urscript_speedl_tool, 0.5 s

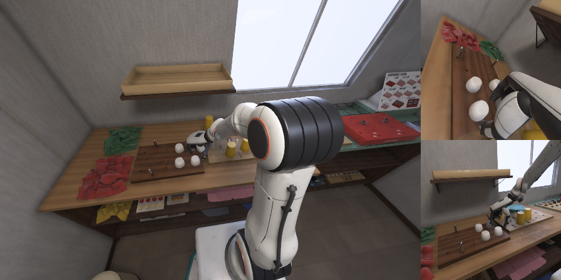R -83 653 535, -2 100 6, -86 -5 51, 39, tips 22 25 176, 21 108 178, 9 63 93, -15 59 82, -31 58 74. Base. Head -8 45. Camera 1590, 0 70 71, 100 0 0

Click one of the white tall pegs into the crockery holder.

speedl(in_tool([-0.182, -0.040, -0.058, -0.04, -0.50, -0.23]), a=5)
rq_move(174)
set_thumb([-0.002, -0.001, 0.000])
set_index([0.000, 0.000, 0.000])
set_middle([0.000, -0.001, 0.016])
set_ring([0.001, -0.003, 0.016])
set_little([0.000, -0.002, 0.010])
set_base([0.000, 0.000, 0.000])
set_head([0.00, 0.00])
